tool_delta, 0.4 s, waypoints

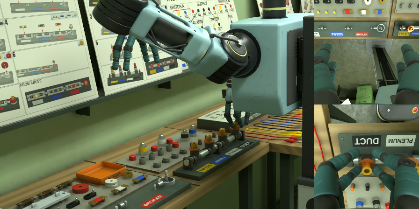R 267 509 1813, 8 99 -6, -60 0 -80, 19, tips 19 -19 131, 19 17 130, -19 18 130, -19 -18 131. L -67 209 1404, 0 100 0, 60 0 80, 112, tips 19 66 131, 19 -66 131, -19 -66 131, -19 66 131. Base. Camera 597, -1 23 97, 100 5 0

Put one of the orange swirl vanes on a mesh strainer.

R473510467500500500504t500499500i500503500m500502501r500498501 L500499500500500500500 B500500500
